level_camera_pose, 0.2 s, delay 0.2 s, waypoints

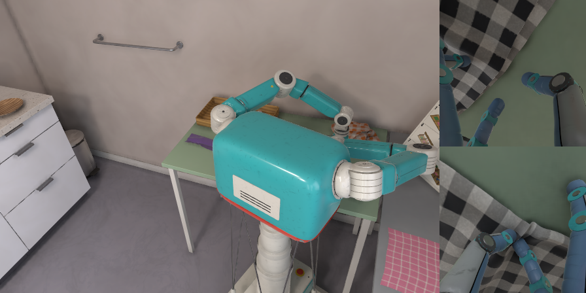R 388 1080 1032, 2 100 1, -76 1 65, 0, tips 0 -4 124, 76 0 122, 0 9 123, -77 0 121. L 446 1033 1161, 0 100 -3, -83 1 56, 32, tips 0 22 123, 92 0 112, 0 -23 123, -96 0 108. Base. Camera 1095, -6 62 78, 100 9 0
R597770508502600501424501565000t500500500i500500500m500500500r500500500 L612758540500600497417501556032t500500500i500500500m500500500r500500500 B500500500

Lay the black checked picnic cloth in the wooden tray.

R597769507502600501424501565001t500534469m500458454r501500500 L612758540500600497417501556031t500502500i504500496r501500501 B499500500
